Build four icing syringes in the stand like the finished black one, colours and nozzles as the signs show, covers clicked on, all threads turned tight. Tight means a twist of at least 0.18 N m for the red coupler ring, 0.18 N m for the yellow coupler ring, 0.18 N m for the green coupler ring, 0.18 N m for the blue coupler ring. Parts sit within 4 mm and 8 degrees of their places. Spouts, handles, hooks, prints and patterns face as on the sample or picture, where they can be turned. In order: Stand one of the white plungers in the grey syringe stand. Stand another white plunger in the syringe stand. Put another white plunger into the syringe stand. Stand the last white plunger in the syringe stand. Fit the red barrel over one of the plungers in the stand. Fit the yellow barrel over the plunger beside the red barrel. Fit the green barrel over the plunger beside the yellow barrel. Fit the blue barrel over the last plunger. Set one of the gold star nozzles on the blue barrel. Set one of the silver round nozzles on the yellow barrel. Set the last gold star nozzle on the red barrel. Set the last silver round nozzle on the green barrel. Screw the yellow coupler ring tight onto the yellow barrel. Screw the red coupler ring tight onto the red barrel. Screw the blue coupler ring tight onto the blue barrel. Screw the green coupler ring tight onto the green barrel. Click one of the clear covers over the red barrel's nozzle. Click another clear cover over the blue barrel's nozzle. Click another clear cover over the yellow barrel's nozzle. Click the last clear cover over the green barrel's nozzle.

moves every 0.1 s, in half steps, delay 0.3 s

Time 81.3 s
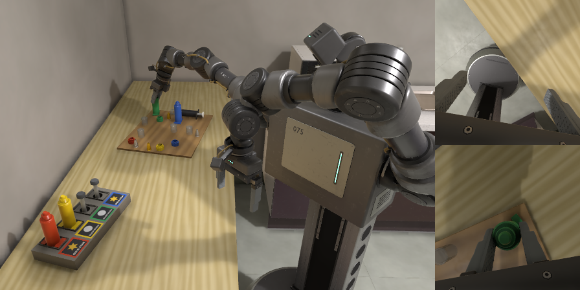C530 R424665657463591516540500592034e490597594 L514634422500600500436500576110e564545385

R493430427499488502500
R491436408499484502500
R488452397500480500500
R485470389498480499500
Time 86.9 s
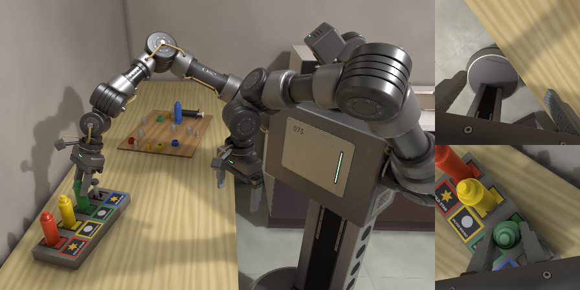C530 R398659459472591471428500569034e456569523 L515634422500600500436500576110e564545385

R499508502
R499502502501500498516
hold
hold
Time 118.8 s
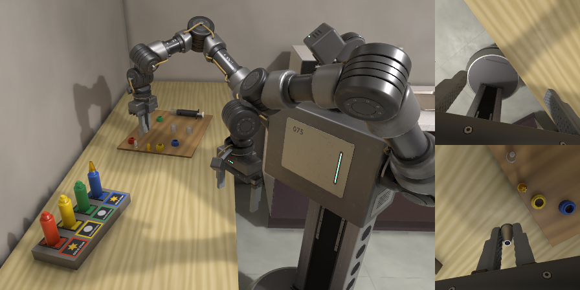C530 R431651548500600500554500584017e484565574 L514634422500600500436500576110e564545385

R420470423500494500500
R424470425
R428472429499496502500
R440476442499496502500
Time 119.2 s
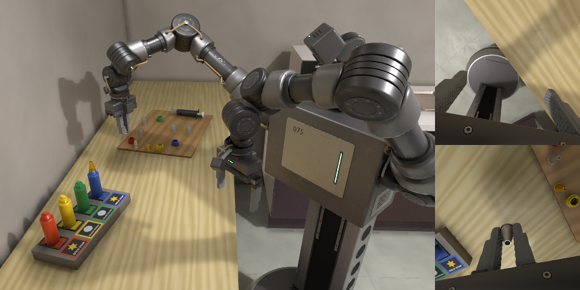C530 R414645532500600500552500586017e472560554 L514634422500600500436500576110e564545385

R451480455499496502500
R468488470
R481492484
R492496494
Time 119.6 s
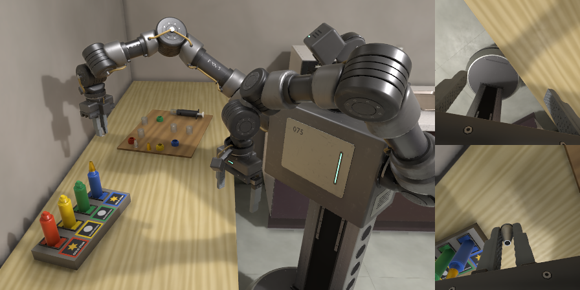C530 R400639517500600500549500587017e463560532 L514634422500600500436500576110e564545385

hold
hold
hold
hold
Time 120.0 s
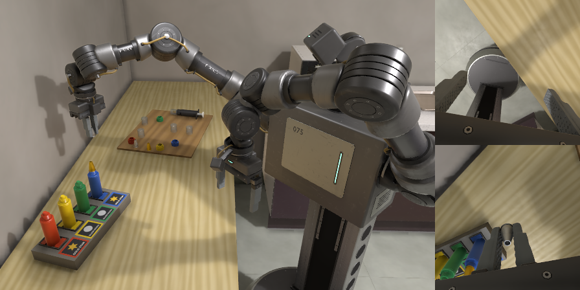C530 R395638513500600500548500588017e461561524 L514634422500600500436500576110e564545385

B500500504
B500500516
B500500534
R501498494502498501500 B500500550
R501498489 L504500493 B500500560
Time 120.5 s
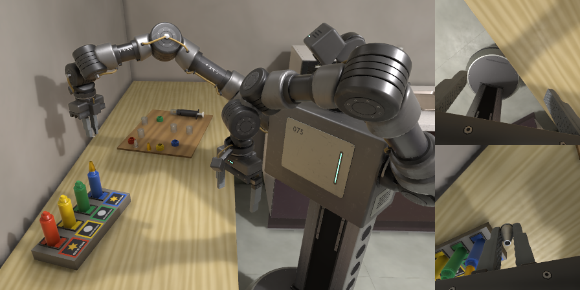C530 R395638512500600500548501588017e461561524 L514634422500600500435500576110e565545385

R502498492 B500500564
B500500565
B500500559
B500500548
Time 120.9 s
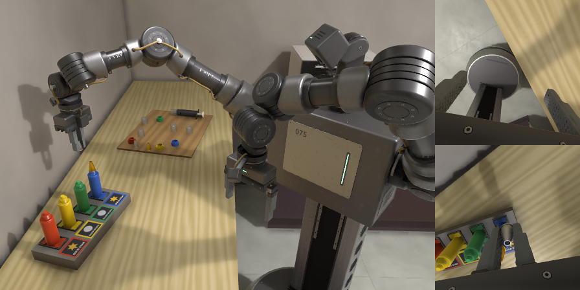C530 R391638484499600500535500594017e455561505 L523634411500600500425500567110e577545381

B500500534
R500500504 L499500502 B500500516
R498500508 L498500504
hold
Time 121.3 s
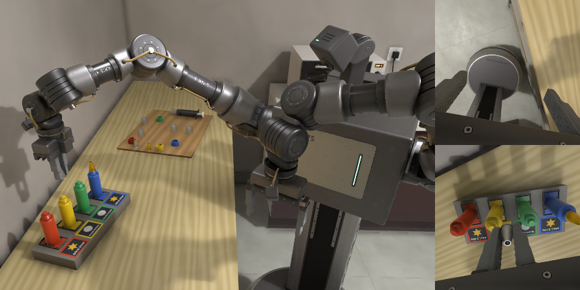C530 R393638447499600500517500598017e452561479 L536634399500600500415500552110e595545380

hold
hold
L501500498
hold
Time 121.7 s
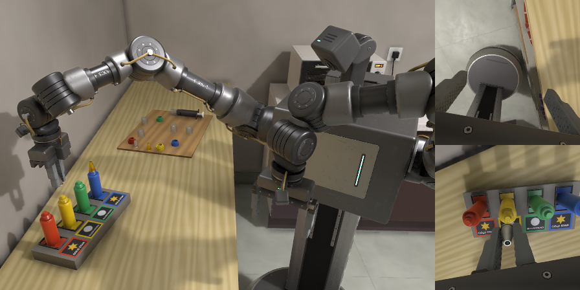C530 R394638442499600500515500599017e452561475 L538634398500600500413500550110e597545380

hold
hold
hold
hold
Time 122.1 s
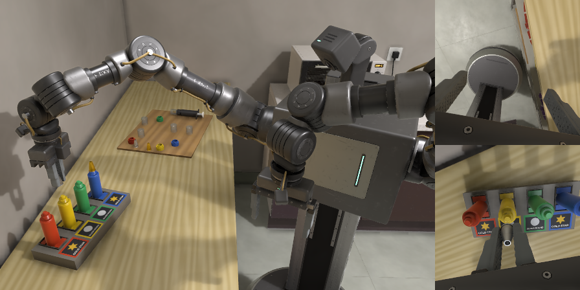C530 R394638442499600500515500599017e452561475 L537634398500600500413500550110e597545380

R503532499
R504562497
R501558498
R498532499
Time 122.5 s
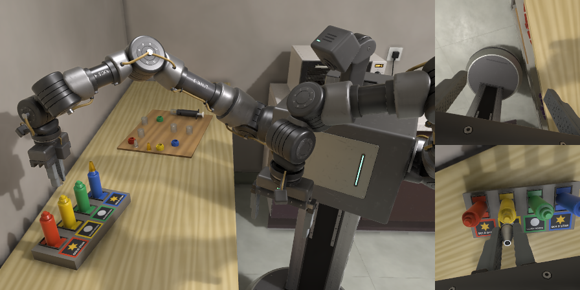C530 R394638442499600500515500599017e452561475 L537634398500600500413500550110e597545380

R500514500
R503508499
hold
R500504500
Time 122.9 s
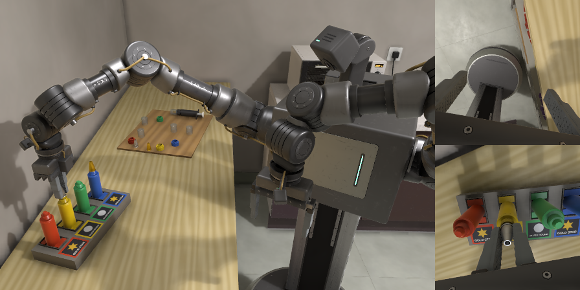C530 R394648442499600500515500599017e449565477 L537634398500600500413500550110e597545380

hold
R500500500
hold
R500500500500500500516
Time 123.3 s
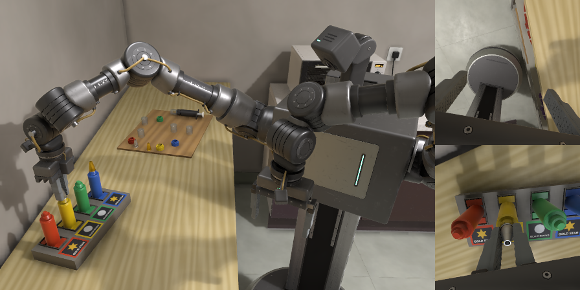C530 R394649442499600500515500599017e449566478 L537634398500600500413500550110e597545380

hold
hold
hold
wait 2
R500478500
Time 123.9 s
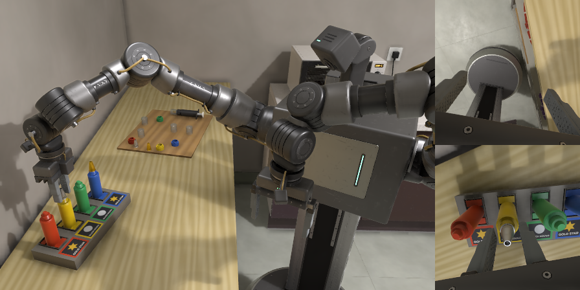C530 R394649442499600500515500599033e449566478 L537634398500600500413500550110e597545380

R500452500
R502422501
R505408507
R512416533501500503500
R519436564
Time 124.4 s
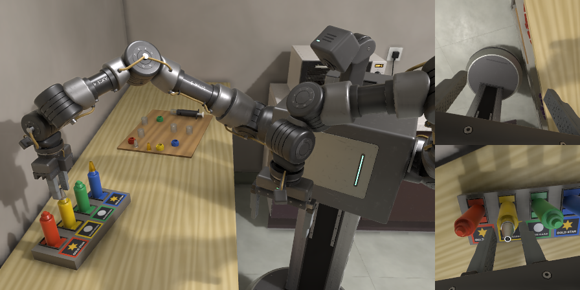C530 R394645442499600500515500599033e450564477 L537634398500600500413500550110e597545380

R526458590501500503500
R530476603500500504500
R534488605502500505500
R534494605502500505500
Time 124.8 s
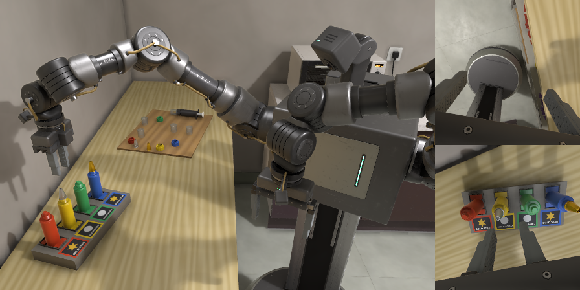C530 R396628448498600500515500599033e456554481 L537634398500600500413500550110e597545380

R534498605502500505500
R532502604503500504500
R532508604503500504500
R532516604503500504500
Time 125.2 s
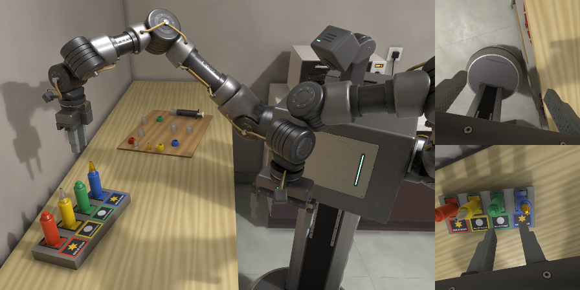C530 R403625470494600500515501599033e461549505 L537634398500600500413500550110e597545380

R529528601502500505500e540510588
R530540599502502505500e540514584
R529544596502502505500
R529546596503500504500
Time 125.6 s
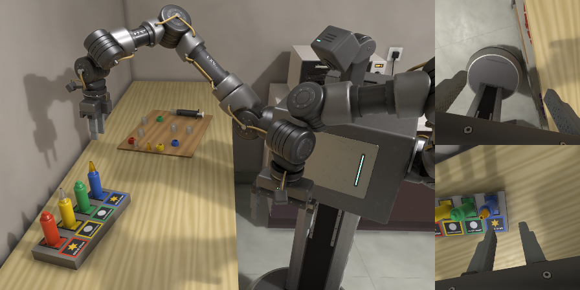C530 R409626492491600501514501599033e467550527 L537634398500600500413500550110e597545380

R529546596503500504500
R529544596502500505500e542538576
R530544594502500505500
R529544596
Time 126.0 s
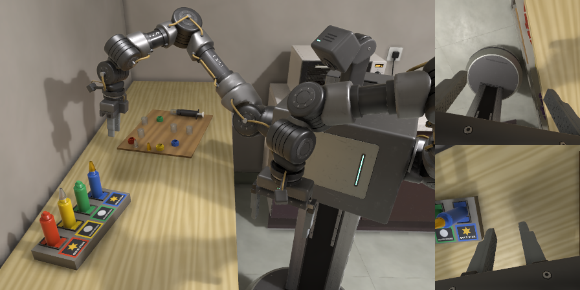C530 R415635512487599502515500599033e476554544 L537634398500600500413500550110e597545380

R529544596503500504500
R529544596502500505500
R530544594502500505500
R529544596502502505500
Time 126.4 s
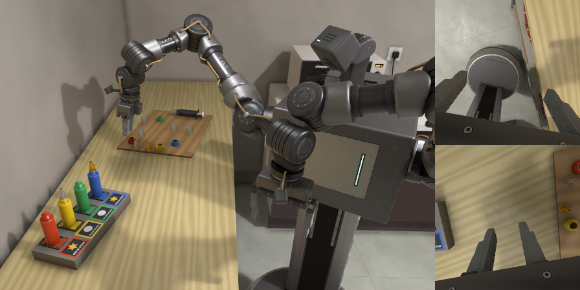C530 R421645532484599502515500599033e485562559 L537634398500600500413500550110e597545380

R528548591
R524552580500500504500
R516556553
R508554524
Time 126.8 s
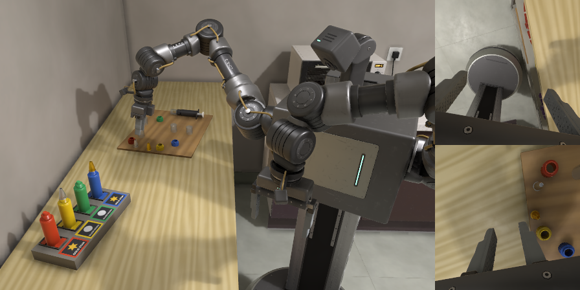C530 R427655552480598503515500599033e496567569 L537634398500600500413500550110e597545380

R502540505
R500524500502500501500
R501510498
hold
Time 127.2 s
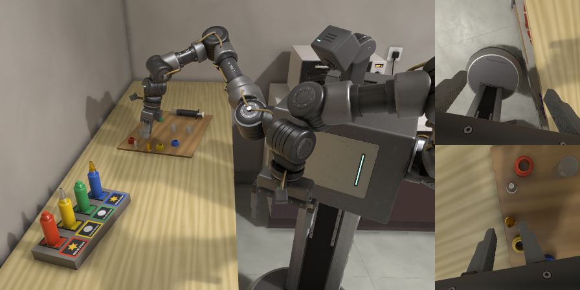C530 R431666564479598503515501599033e501574575 L537634398500600500413500550110e597545380

hold
hold
R498512499
R497524501
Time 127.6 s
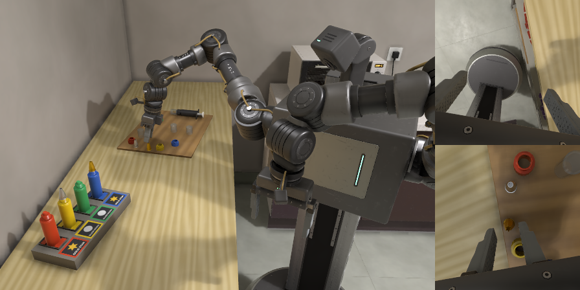C530 R431670564478598503515500599033e501576575 L537634398500600500413500550110e597545380

R499530502
R499528502
R501530498e492526507
R501530498
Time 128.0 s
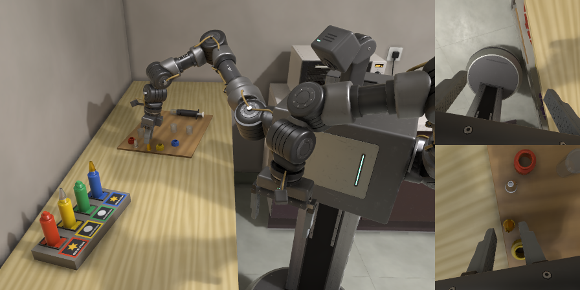C530 R431672564478598503515500599033e500577575 L537634398500600500413500550110e597545380

R500524500
R499516502
R500506500
hold
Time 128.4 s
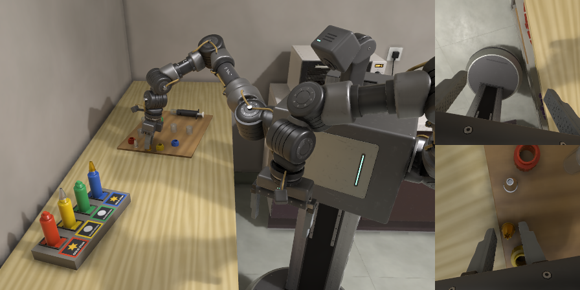C530 R430678564478598503515500599033e498582577 L537634398500600500413500550110e597545380

hold
R500500500500500500467
hold
hold
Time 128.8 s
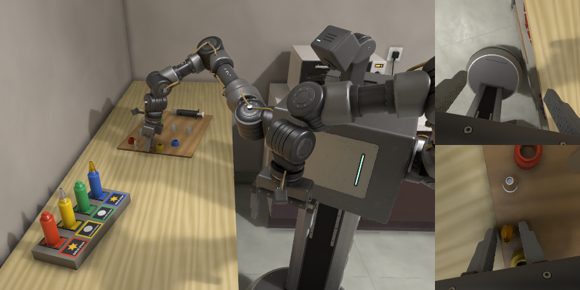C530 R430680564478598503515500599033e498583577 L537634398500600500413500550110e597545380

hold
hold
hold
hold
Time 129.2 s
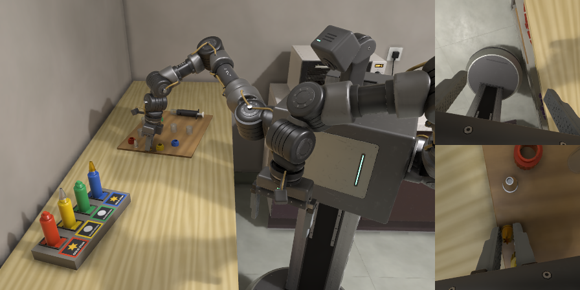C530 R430681564478598503515500599017e497583577 L537634398500600500413500550110e597545380

hold
R497480487500498500500
R493462470500494500500
R485450443500488500500
R477448418500482500500
R471446404501478498500
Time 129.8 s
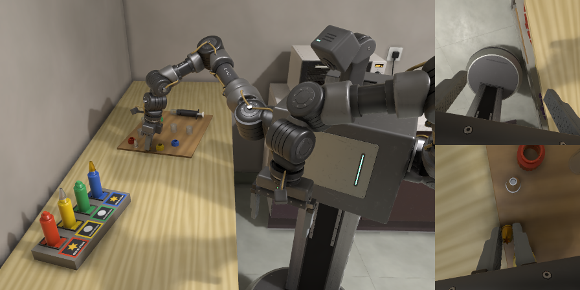C530 R430678562478598503514500599017e497583577 L537634398500600500413500550110e597545380

R468444400500478500500
R471444399498478499500e455480466
R471442399500478500500e454482463
R471444399500478500500
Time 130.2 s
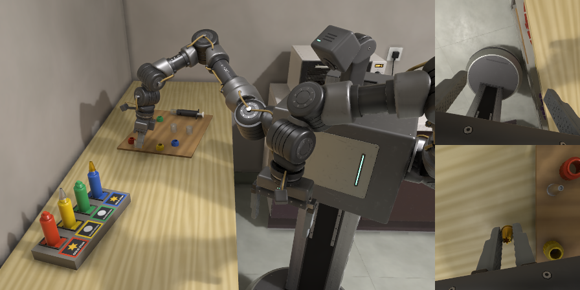C530 R425667546478598501501499600017e492576571 L537634398500600500413500550110e597545380

R471444399500480500500
R469444399498480499500
R471444399498478499500
R471444399499478502500
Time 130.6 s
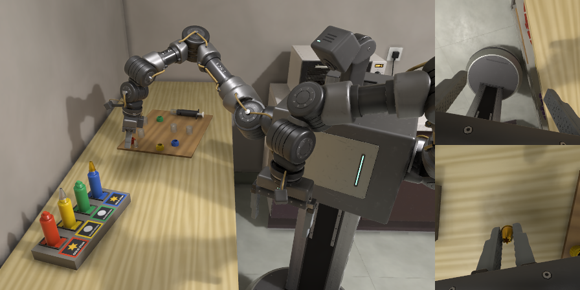C530 R419655525478598497485499599017e482571563 L537634398500600500413500550110e597545380

R470444401499478502500e460464432
R471444399500478500500e467450420
R470446397500478500500e470452415
R470462392497478501500e467470416
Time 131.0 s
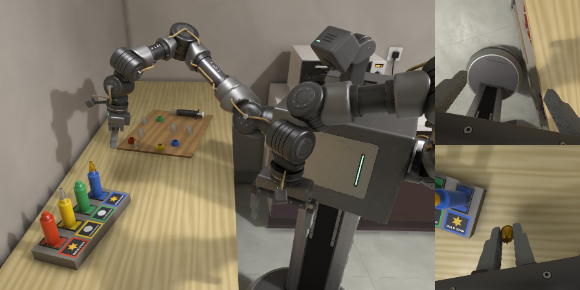C530 R412644504479598494471500596017e472567552 L537634398500600500413500550110e597545380

R467478389497476501500e462484413
R465492388499476502500e458494411
R465498385499476502500
R466500386498476499500
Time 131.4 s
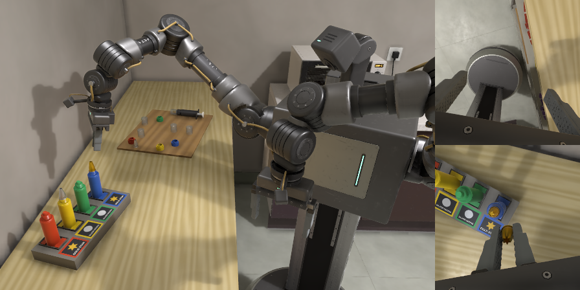C530 R406634482481598491456500590017e465558534 L537634398500600500413500550110e597545380

R466498386498474499500
R465498388499474502500
R465502388498476504500
R467516393499478502500
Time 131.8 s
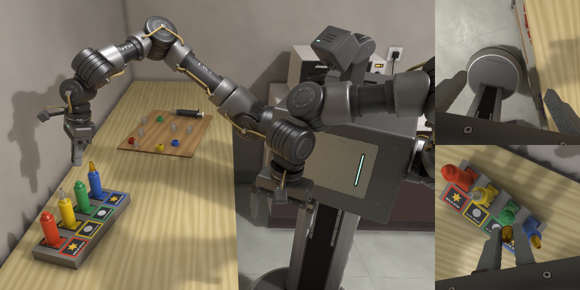C530 R399634458483598488441500580017e457556513 L537634398500600500413500550110e597545380

R470530401499480502500
R474538424499484502500
R480538447497488501500
R489528469497492501500
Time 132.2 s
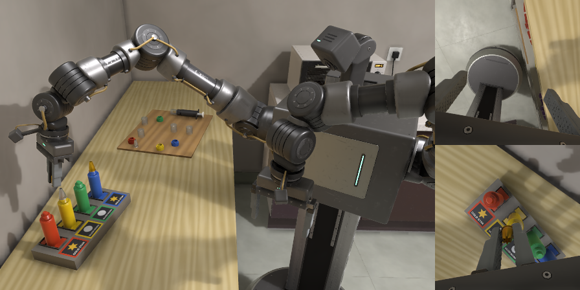C530 R393636435485598485428500569017e453557490 L537634398500600500413500550110e597545380

R492516485499496502500
R496504494
R499500497
hold
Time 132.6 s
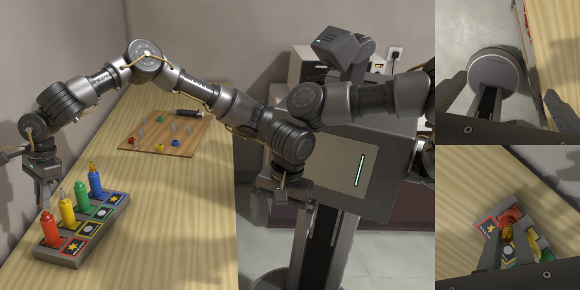C530 R389643424487598483422500563017e450563477 L537634398500600500413500550110e597545380

hold
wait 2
R502508501
R502518501
R502520501
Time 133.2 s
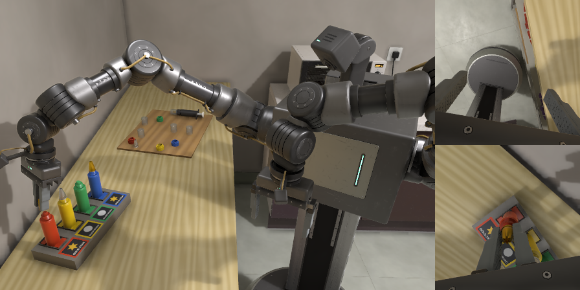C530 R389644424486598483422500563017e450564476 L537634398500600500413500550110e597545380

R499518502
R500514500
R502512501
hold
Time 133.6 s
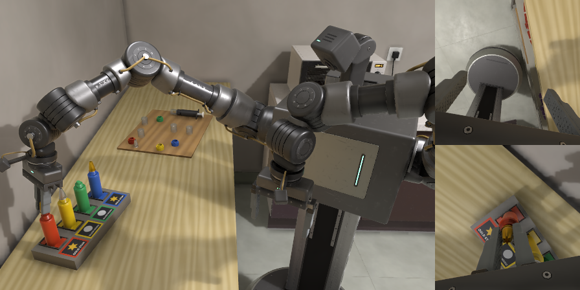C530 R389647424486598483422500563017e449565477 L537634398500600500413500550110e597545380

R500502500
hold
hold
R500502500500500500516
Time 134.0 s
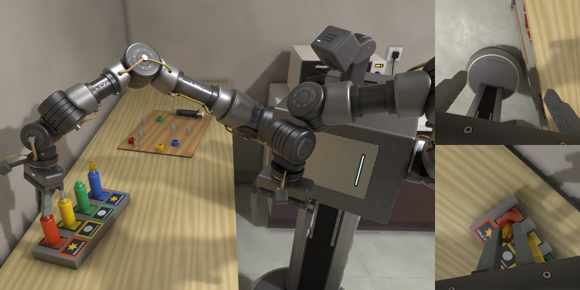C530 R389649424486598483422500563017e449566477 L537634398500600500413500550110e597545380

hold
hold
hold
hold
hold
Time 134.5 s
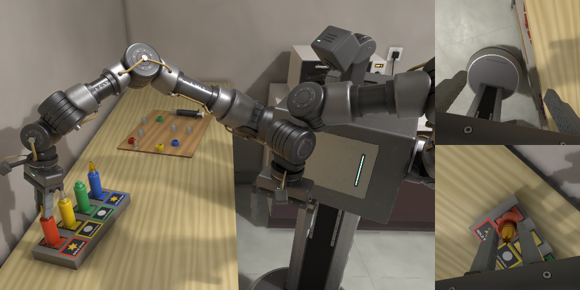C530 R389649424486598483422500563033e449566477 L537634398500600500413500550110e597545380

hold
R500478500
R502452501
R504424506500502500500
R505414521501508498500
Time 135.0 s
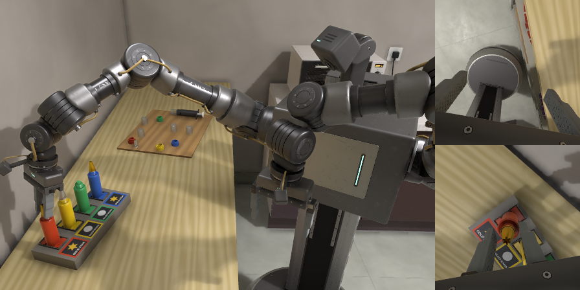C530 R389649424486598483422500563033e449566477 L537634398500600500413500550110e597545380

R509426552503520499500
R514452586504530497500
R518476606504536497500e509478583
R518488613503538495500
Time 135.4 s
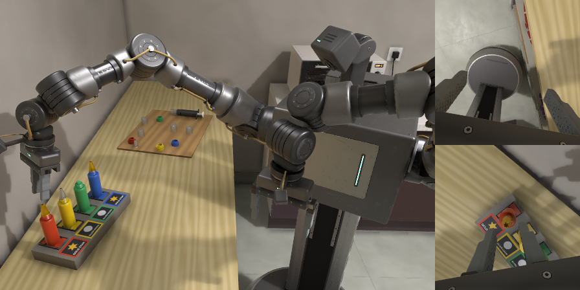C530 R389634427486598484425500566033e453560477 L537634398500600500413500550110e597545380

R521496612503540495500
R521500612505540496500
R522502610505540496500
R521502612503540495500
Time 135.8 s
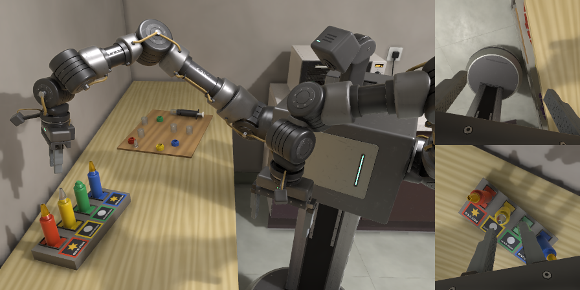C530 R393628449485598489444501583033e455555493 L537634398500600500413500550110e597545380

R522502615503540495500
R522502615503540495500e522496570
R521508612503540495500e528494564
R522516610501540494500e531494558
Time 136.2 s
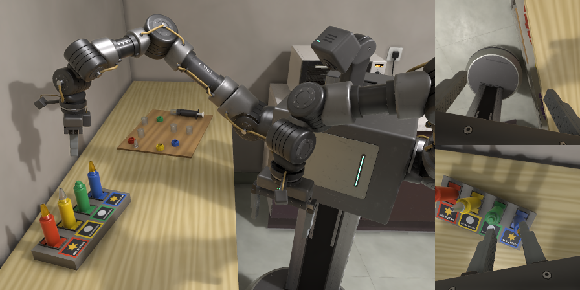C530 R397629471485599495470501595033e457554511 L537634398500600500413500550110e597545380

R522528606501538494500
R519538602502538496500
R518546601502536496500e517520558
R519546602500536496500e522512549
